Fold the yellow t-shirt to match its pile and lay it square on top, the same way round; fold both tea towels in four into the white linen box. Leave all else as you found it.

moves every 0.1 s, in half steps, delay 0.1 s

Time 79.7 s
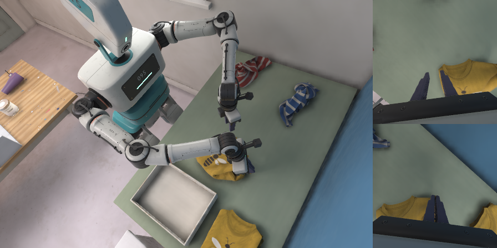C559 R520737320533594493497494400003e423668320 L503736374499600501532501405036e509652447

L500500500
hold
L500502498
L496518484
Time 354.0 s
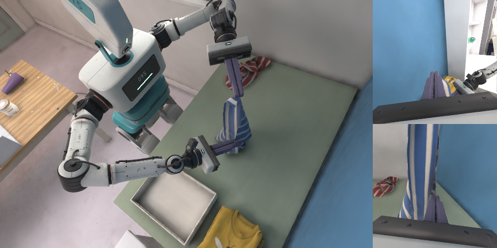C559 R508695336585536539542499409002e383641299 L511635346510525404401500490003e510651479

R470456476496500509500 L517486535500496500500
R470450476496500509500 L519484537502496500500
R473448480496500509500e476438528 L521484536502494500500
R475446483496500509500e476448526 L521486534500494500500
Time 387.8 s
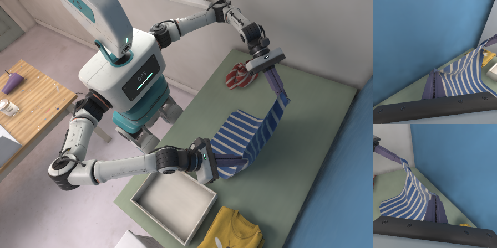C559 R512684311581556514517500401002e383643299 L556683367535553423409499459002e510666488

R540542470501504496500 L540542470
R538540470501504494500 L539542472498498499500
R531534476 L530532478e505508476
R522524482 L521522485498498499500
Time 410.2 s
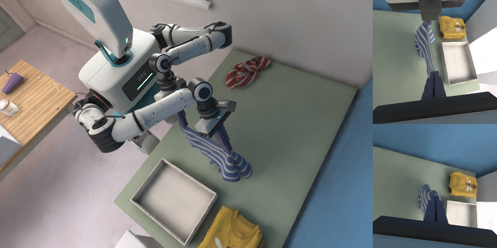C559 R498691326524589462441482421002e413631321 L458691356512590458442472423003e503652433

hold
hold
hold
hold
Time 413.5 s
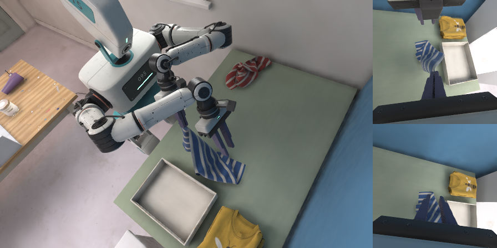C559 R498690326525589463442483420032e412630320 L458691357512590459443472423003e503652433

R490480486506492490500 L517484510498490509500
R487476479507488488503 L525476517498488511500
R483474473507488486500 L529470520498488511500
R481476474505488486503 L532466521498486511500
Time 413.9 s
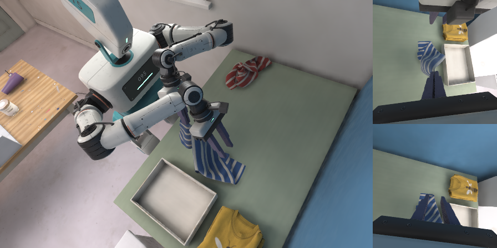C559 R496685322535588469447491416038e402630312 L462687359509590458452467419003e506652438

R482482478505484486500 L534468521497484511500
R485488479503480487500 L535468518497484513500
R483494479501478485500 L535468516497482513500
R481496482499476486503 L536468514497480513500
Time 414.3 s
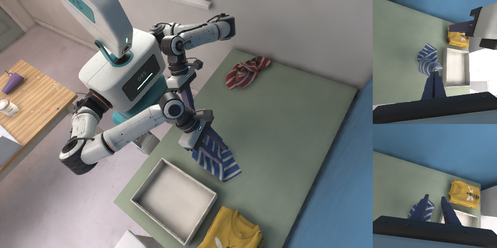C559 R492682317548584476458499409041e388634304 L470679364506590457465461415003e508652446

R477494483499476486500 L536466514496480515500
R477494483501476485500 L539466515496480515500
R478496485501476485500 L539466515497478513500
R476498487498476484504 L538464513497478513500
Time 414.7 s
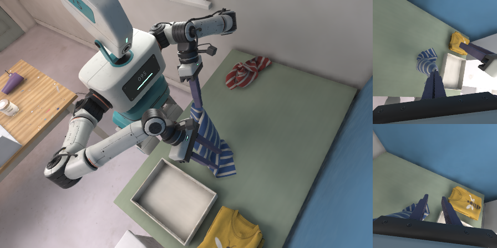C559 R487680313561578486476502403044e374641297 L478672367502589455484456412003e510651453

R477498489498476484500 L538464513495480514500
R480498493499476486500 L538466513495480514500
R483498496501476485500 L536466514496480515500
R484500500501474485500 L536468514496480515500
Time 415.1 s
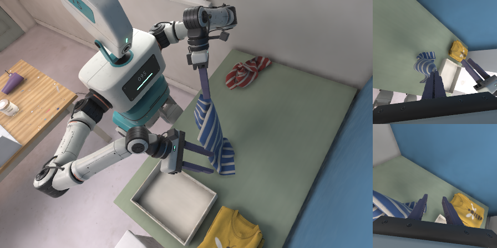C559 R482680311572570498495502400048e361649294 L486664370500588452503452412003e510650458

R486500503501474485500 L534470512496480515500
R487500507503474485503 L532470513496480519500e501494520
R486500510504474485500 L532470513497480521500e500494518
R486500510504474485500 L530472513497480521500e500496518
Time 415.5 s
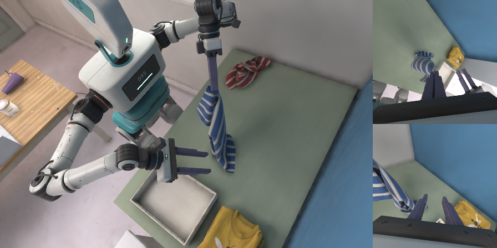C559 R479680312578561514515503401048e353655294 L494657373495586449523451416003e511649463

R486502512504474485500 L529474511495480524500
R486500512506474484500 L529472511495480524500
R485500514506474484500 L529474511495482524500
R483502516504474485500 L528474512495482524500
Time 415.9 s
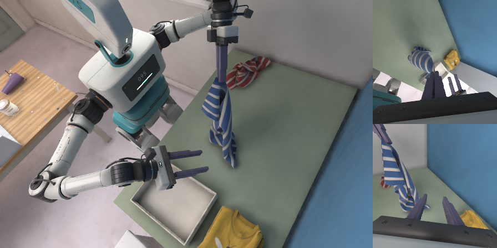C559 R476680315580550532535505406051e348661294 L500651376488582445544455423003e511649466

R484500518504474483500 L528474512497480523500
R482500521504474483500 L525474510497480521500
R482500521504474485500 L525476510495480522500
R484500520505476486500 L523478511495482522500
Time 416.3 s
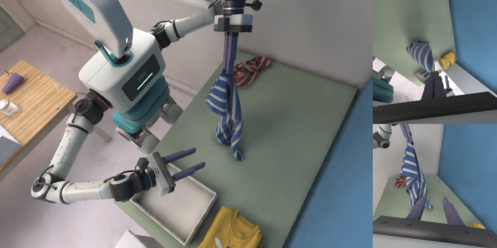C559 R472680319578538549553502415051e346666294 L506645379482578440562462432003e511649468

R488500517503480489500 L518484508498486517500
R493500512502486491500 L511490503498492511500
R498500507 L504494501499496504500
hold
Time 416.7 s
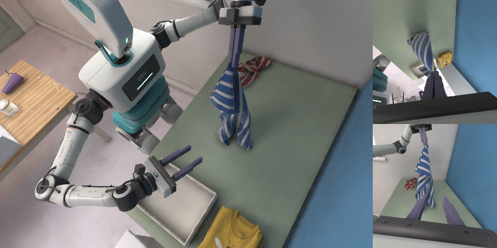C559 R470680322574531560563500423051e347669294 L510642380479575437572468439003e511649469

L500500500500500500500
hold
hold
hold
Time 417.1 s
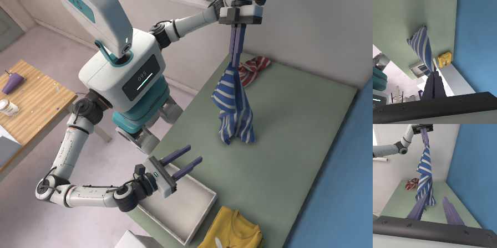C559 R470680322574531560563500423051e347669294 L510642380479575437573468439003e511649469

hold
hold
hold
hold
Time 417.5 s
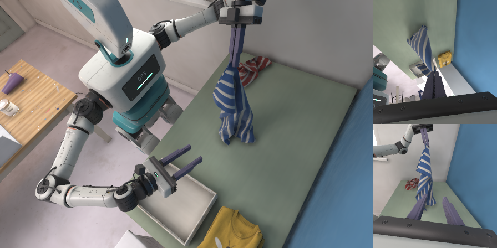C559 R470680322574531560563500423051e347669294 L510642380479575437573468439003e511649469

hold
hold
hold
hold
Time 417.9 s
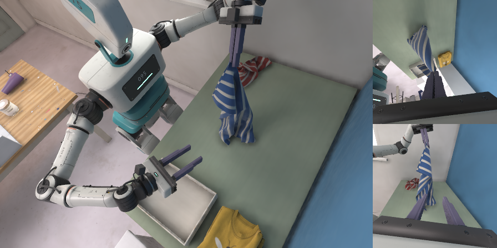C559 R470680322574531560563500423051e347669294 L510642380479575437572468439003e511649469

hold
hold
hold
hold
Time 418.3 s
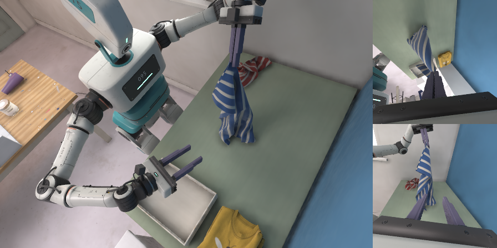C559 R470680322574531560563500423051e347669294 L510642380479575437572468439003e511649469

hold
R500498500
R499492502500504500500 L500492498500494500500
R499486504500508500497 L501482496500490500500
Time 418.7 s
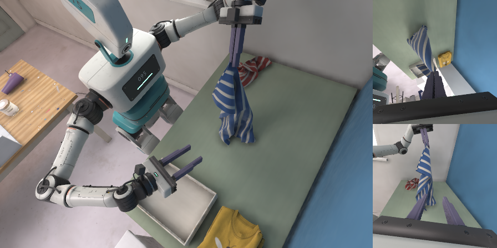C559 R470679323574531559562500422051e346668294 L510641380480575436574468440003e511649469

R498478507500512500500 L500472492500484500500
R498472509500514500500 L502468489500480500500
R498470511500516498500 L501466487500478500500
R500472510500516498500 L503466487498476500500
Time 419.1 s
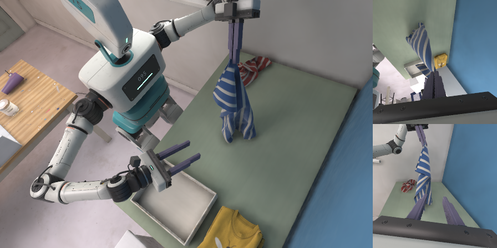C559 R469673325580531551554499416048e341666296 L510635378489575434581469451003e509644467

R502472510502516500500 L503468487498476500500
R502472510502516500500 L501472487500478500500e489470497
R502476510500516500500e489480505 L501478487500478500500e491480498
R504478509500516500497 L501482487500478500500e492480494
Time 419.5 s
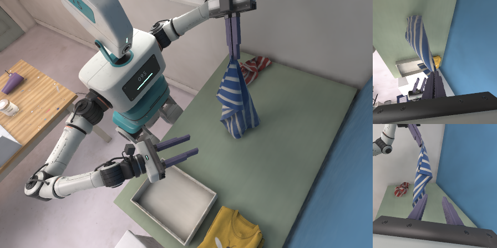C559 R470668327586531540543500410048e338663297 L510629375501574433589469466003e507638466

R506478509500516502500 L501488487500478500500
R506480509500514502500 L501494487500476500500
R507480511500514500500 L501498485500476500500
R507482513500514500500 L501496485500476498500
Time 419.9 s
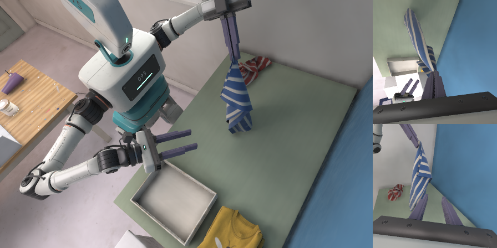C559 R471663329590531530532500405045e339660297 L511627372513575435593469483003e506634464

R509482512500514502500 L501496487500474498500
R511480512500514502497 L501496487500474500500
R511482512500514502500 L501498487500474500500
R510484514500514502500 L501500485500474500500
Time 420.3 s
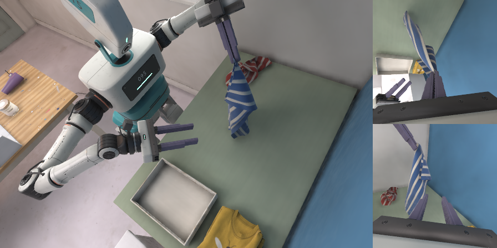C559 R474659332592533520521500402045e342656296 L511626369526574439595468502003e504631461

R511484512500514500500 L499498486500476500500
R513484513500514500500 L499498488500476500500
R513486513500514502500 L501498487500474500500
R514484515500514502500 L501498485498474500500
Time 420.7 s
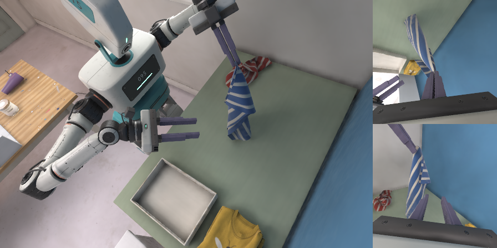C559 R476655334594533510511500401042e348652295 L511626366537575445593468520003e501626456

R515486513500514500500 L498500484498476500500
R516486515500514500500e535470502 L499500486500476500500
R516486515500514500500 L499498486500474500500e477476475
R518488514500514500500 L499498486500476498500e476476477
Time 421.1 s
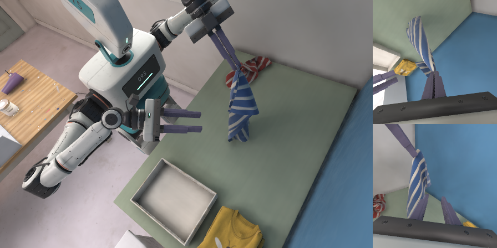C559 R480652338594534500500500400042e356645296 L511626362547575453587469538003e497622450

R515492511500512500500 L500500490500480498500e479480482
R510496508498508500500 L500502492500486500500e485484487
R505498505
hold
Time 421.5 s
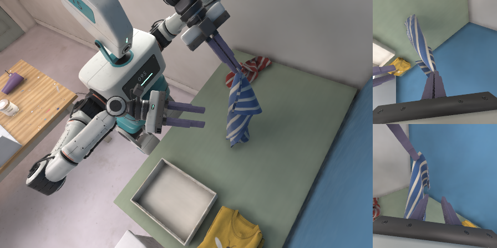C559 R482651340594534494493499400042e362642296 L511626361552574458582469547003e493619448

L500498502500500500500
hold
hold
hold
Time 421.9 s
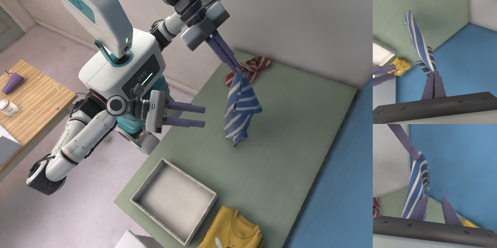C559 R482651340594534494494499400042e362642296 L511626361552574458582469547003e493619448

hold
hold
hold
hold
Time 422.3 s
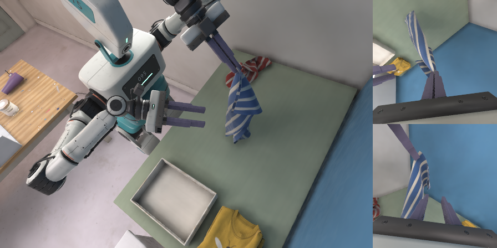C559 R482651340594534494494499400042e362642296 L511626361552574458582469547003e493619448

hold
hold
hold
hold
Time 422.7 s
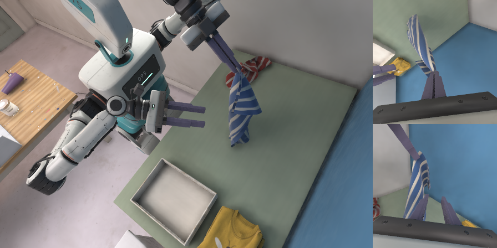C559 R482651340594534494494499400042e362642296 L511626361552574458582469547003e493619448

hold
hold
hold
hold
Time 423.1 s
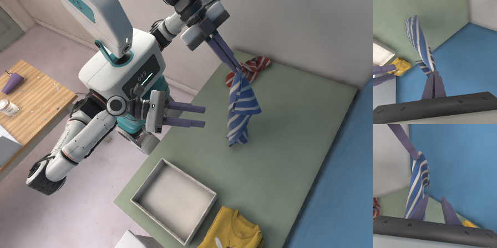C559 R482651340594534494494499400042e362642296 L511626361552574458582469547003e493619448

hold
hold
hold
hold
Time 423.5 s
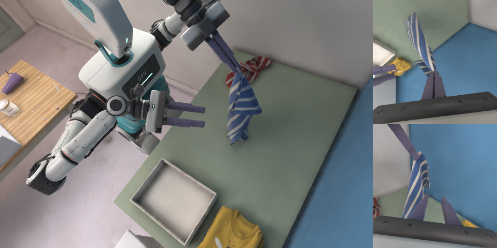C559 R482651340594534494494499400042e362642296 L511626361552574458582469547003e493619448

hold
hold
hold
hold
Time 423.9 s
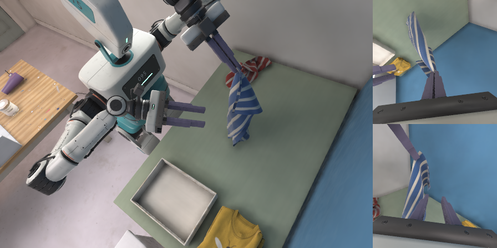C559 R482651340594534494494499400042e362642296 L511626361552574458582469547003e493619448

hold
hold
hold
hold
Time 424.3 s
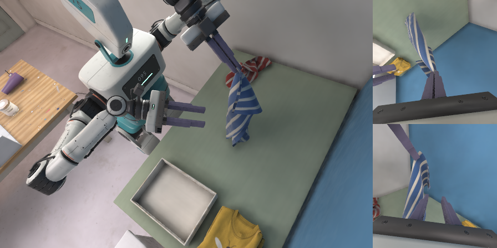C559 R482651340594534494494499400042e362642296 L511626361552574458582469547003e493619448

hold
hold
hold
hold
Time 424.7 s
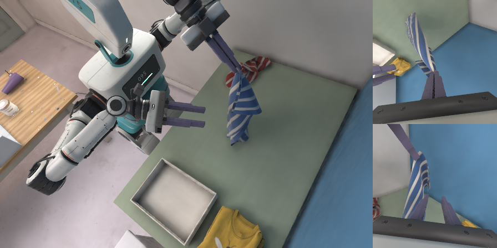C559 R482651340594534494494499400042e362642296 L511626361552574458582469547003e493619448

hold
hold
hold
hold
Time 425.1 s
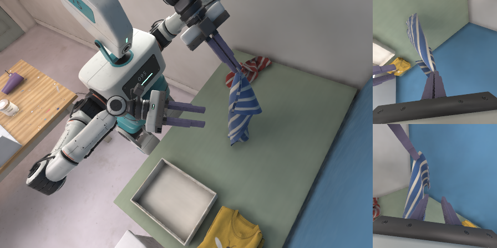C559 R482651340594534494494499400042e362642296 L511626361552574458582469547003e493619448

hold
hold
hold
hold
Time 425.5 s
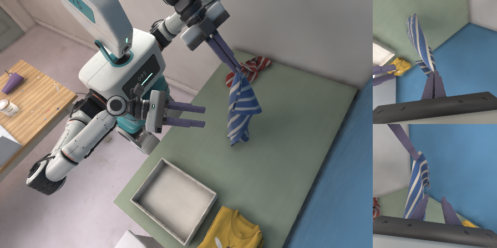C559 R482651340594534494494499400042e362642296 L511626361552574458582469547003e493619448

hold
hold
hold
hold
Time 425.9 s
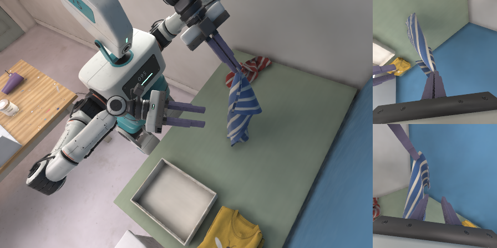C559 R482651340594534494494499400042e362642296 L511626361552574458582469547003e493619448

hold
hold
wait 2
R512502505
R524504513
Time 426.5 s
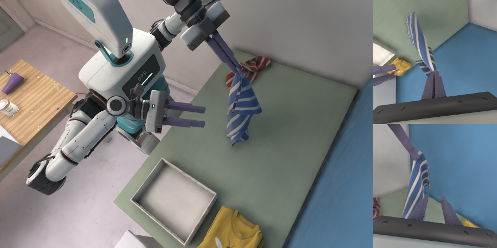C559 R483651340594534494494499400042e364642296 L511626361552574458582469547003e493619448

R537506518501500498500
R546508522
R546508522500500498500
R543508516499500496500
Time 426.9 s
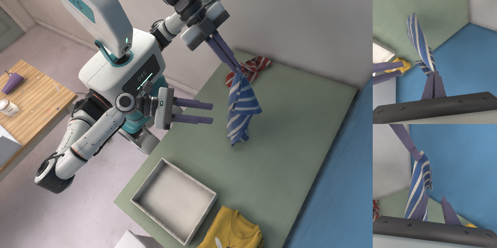C559 R491653344594533494494500400042e375641297 L511626361552574458582469547003e493619448

R540508511 L500500500
R535510508500500498500e533498509
R534508504
R533508502
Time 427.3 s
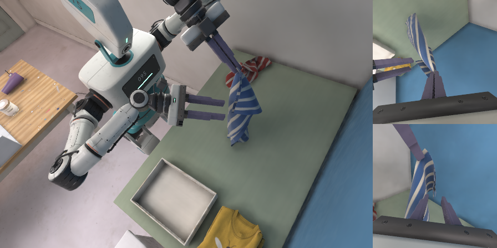C559 R500655346595531494493500400042e383641299 L511626361552574458582469547003e493619448

R531510501
R529510499
R526508498
R524508496
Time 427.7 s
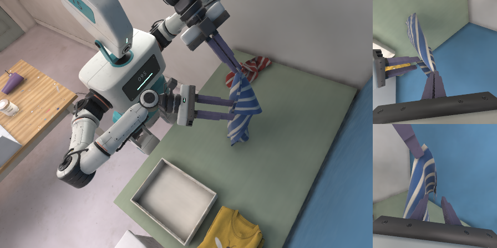C559 R507657346595531494494500400042e388642300 L511626361552574458582469547003e493619448

R519508493
R513506495
R505502497
L500500500
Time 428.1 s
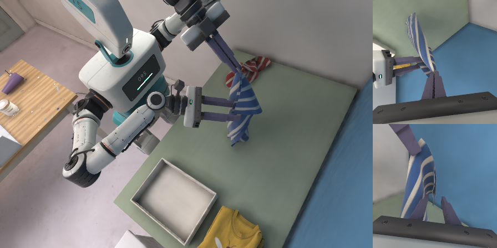C559 R511658345595531494494500400042e390643301 L511626361552574458582469547003e493619448

R500500498
hold
R500500500500500500460
R500500500500500500460
R500500500500500500460
R500500500500500500468
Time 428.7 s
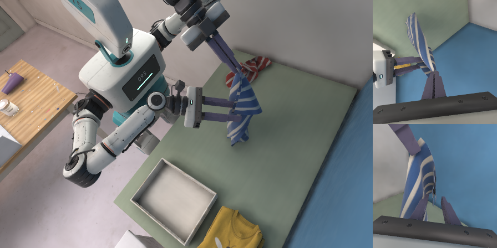C559 R511658345595531494494500400021e390643301 L511626361552574458582469547003e493619448

hold
hold
hold
hold
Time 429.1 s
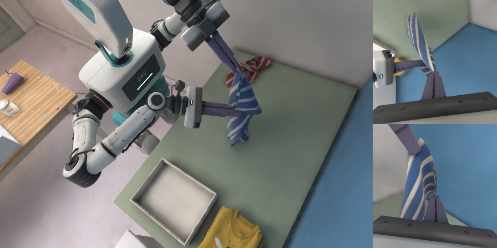C559 R511658345595531494494500400003e390643301 L511626361552574458582469547003e493619448

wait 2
R493496498500498502500 L496500501500504500500
R485492497499494504500e476486495 L493498504498512500500
R476488495498490507500e466482494 L489498507496518501500
R472484494498486509500e459484493 L488498509496524501500
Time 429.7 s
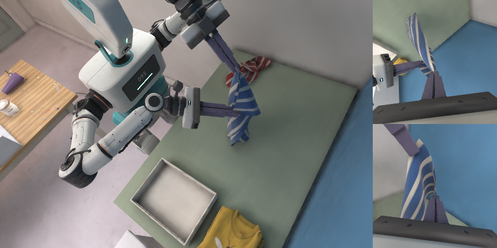C559 R508657344594534497497499400003e385641300 L509625362549574453586469541003e496620451

R470480495498484509500e455484494 L487498507494526501500
R468478493498486509500 L485498508494526501500
R468476493498486509500 L486498510496524501500
R468474493498486509500 L486498510497524503500
